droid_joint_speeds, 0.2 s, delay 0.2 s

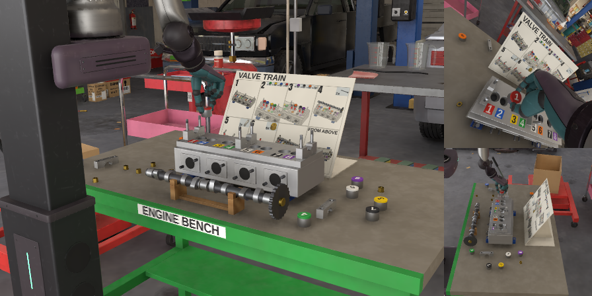R joints -20 52 -21 129 -12 -36 28, 454 3 205, 0 0 -100, 100 -7 0, 14, tips 15 26 124, 15 67 125, 6 45 63, -10 43 56, -22 42 51. Torso joints 917. Base. Camera -714 -904 499, 78 57 -27, 58 -81 -3

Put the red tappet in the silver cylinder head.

[0.02, 0.21, 0.03, -0.11, 0.01, -0.12, 0.02, 1.00, 0.000, 0.000, 0.000, 0.000, 0.000, 0.000, 0.000, 0.000, 0.000, 0.000, 0.000, 0.000, 0.000, 0.000, 0.000, 0.000, 0.000, 0.000, 0.00]
